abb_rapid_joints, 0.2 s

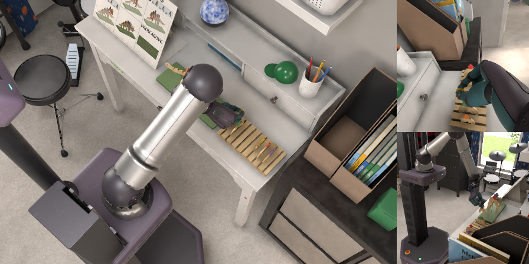R joints 8 56 29 112 75 -75 35, 554 -40 179, 71 -17 -69, -22 -98 1, 0, tips 15 39 124, 17 54 125, 7 45 63, -11 43 56, -22 42 51. Torso joints 744. Base. Camera -90 -402 1509, 33 29 -90, 64 -77 -1
MoveAbsJ [8.5,55.5,29.1,111.9,74.9,-74.5,35.5], vmax, fine, tool0;
g_MoveTo 0.0;
Set_thumb [14.8,39.0,124.2];
Set_index [16.9,53.7,125.4];
Set_middle [6.5,44.9,63.0];
Set_ring [-10.5,42.6,56.0];
Set_little [-22.0,41.7,50.6];
Set_torso [744.4];
Set_base [0.0,0.0,0.0];

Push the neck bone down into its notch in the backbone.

MoveAbsJ [1.5,55.2,33.4,107.2,83.1,-80.1,32.4], vmax, fine, tool0;
Set_thumb [15.9,50.2,120.3];
Set_index [18.5,43.2,121.5];
Set_middle [6.5,44.8,62.8];
Set_ring [-10.8,42.8,55.7];
Set_little [-21.5,41.6,50.6];
Set_base [0.2,0.0,0.0];
